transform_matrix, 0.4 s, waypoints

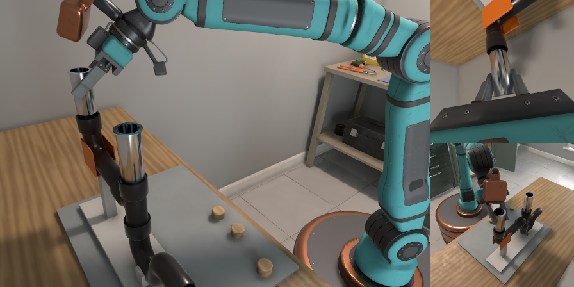R 645 -638 318, 54 -46 -70, 65 76 0, 37. Camera 985 -118 529, -74 -46 -50, -55 84 4
matrix: -0.535 0.650 0.540 0.645 0.456 0.760 -0.463 -0.638 -0.711 -0.001 -0.703 0.318; gripper: 0.037

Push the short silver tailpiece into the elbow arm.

matrix: -0.534 0.650 0.540 0.644 0.457 0.760 -0.463 -0.637 -0.711 0.000 -0.703 0.304; gripper: 0.000
